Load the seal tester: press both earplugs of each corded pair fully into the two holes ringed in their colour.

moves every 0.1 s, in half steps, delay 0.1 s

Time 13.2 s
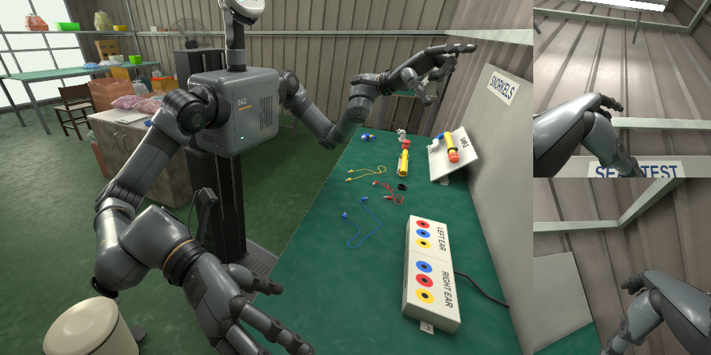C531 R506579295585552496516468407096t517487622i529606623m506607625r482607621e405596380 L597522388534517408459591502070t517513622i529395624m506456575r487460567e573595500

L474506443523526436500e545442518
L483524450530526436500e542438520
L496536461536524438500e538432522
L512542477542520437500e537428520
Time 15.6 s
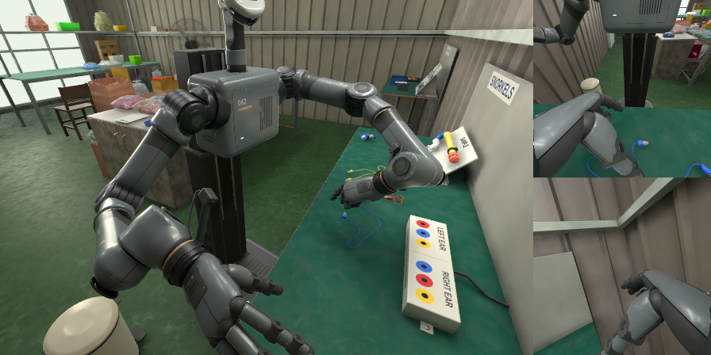C531 R506579295585552496516467407096t517487622i529606623m506607625r482607621e405595380 L567612406519583553598485488070t517513622i529395624m506456575r487460567e577549457

L507496508510504497500
L502498503
L500500500502500499500
hold
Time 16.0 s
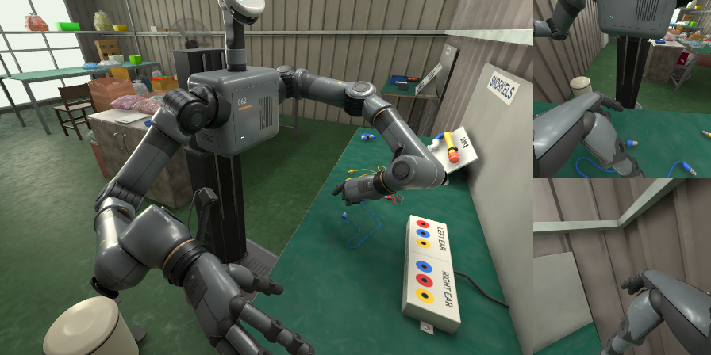C531 R506579295585552496516468407096t517487622i529606623m506607625r482607621e405596380 L569611408522579557597483485070t517513622i529395624m506456575r487460567e576549455

hold
L501512502t500498500i500504501
L501528502t500493502i499512502
L500548504t500488502i498516501
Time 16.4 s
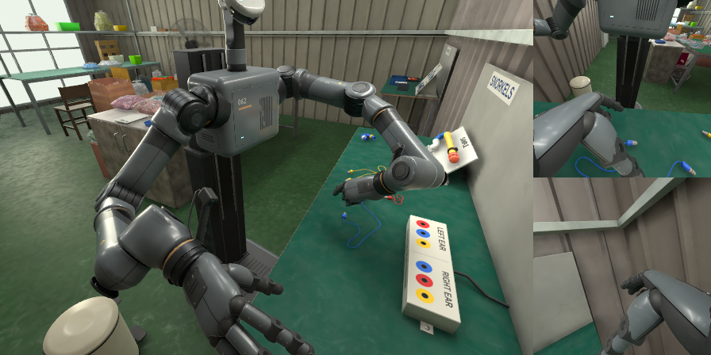C531 R506579295585552496516467407096t517487622i529606623m506607625r482607621e405596380 L569613408522579558597483485069t517513622i529397624m506456575r487460567e576551455

L500562504t500486501i499514500
L502564503i499511500
L501558502t500494500i499511500
L501540502i499513500
